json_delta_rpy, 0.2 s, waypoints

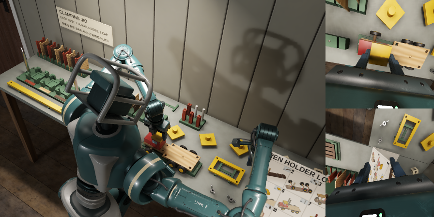R 389 -401 1043, 1 0 -100, 69 72 1, 56. L 315 37 917, 20 5 -98, 28 -96 1, 51. Base. Camera -339 -662 1983, 51 53 -68, 75 -66 4

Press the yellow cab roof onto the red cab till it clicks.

{"right": {"position": {"x": 0.0, "y": 0.1, "z": 0.1}}, "left": {"position": {"x": 0.0, "y": -0.1, "z": -7.0}, "grip": 0.38}, "base": {"forward": -0.1, "left": 0.1, "turn_left": 0.0}}
